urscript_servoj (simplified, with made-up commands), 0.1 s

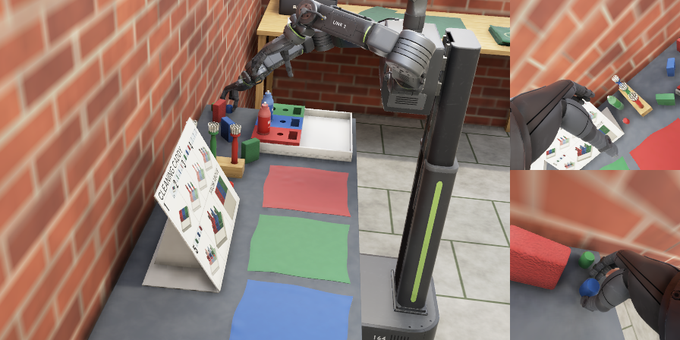R joints 77 33 -101 69 -135 55 -84, 673 -223 22, 10 14 -98, 83 -56 0, 37, tips 13 15 104, 20 64 106, 5 65 105, -8 33 55, -18 33 50. L joints -2 119 24 116 103 -64 39, 454 315 387, 0 0 -100, -100 0 0, 81, tips 13 10 103, 18 -89 104, 3 -90 105, -11 -90 102, -24 -88 86. Torso joints 758. Base. Camera 292 1920 996, 11 -86 -50, -99 -15 4
right: servoj([1.3423, 0.5695, -1.7631, 1.2115, -2.3570, 0.9630, -1.4669])
right: rq_move(138)
right: set_thumb([0.013, 0.015, 0.104])
right: set_index([0.020, 0.064, 0.106])
right: set_middle([0.005, 0.065, 0.105])
right: set_ring([-0.008, 0.033, 0.055])
right: set_little([-0.018, 0.033, 0.050])
left: servoj([-0.0396, 2.0807, 0.4252, 2.0316, 1.8015, -1.1202, 0.6835])
left: rq_move(0)
left: set_thumb([0.013, 0.010, 0.103])
left: set_index([0.018, -0.089, 0.104])
left: set_middle([0.003, -0.090, 0.105])
left: set_ring([-0.011, -0.090, 0.102])
left: set_little([-0.024, -0.088, 0.086])
set_torso([0.758])
set_base([0.000, 0.000, 0.0000])

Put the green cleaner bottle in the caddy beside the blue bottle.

right: rq_move(162)
right: set_thumb([0.013, 0.019, 0.104])
right: set_index([0.020, 0.058, 0.106])
right: set_middle([0.005, 0.060, 0.105])
set_base([0.000, 0.000, 0.0001])
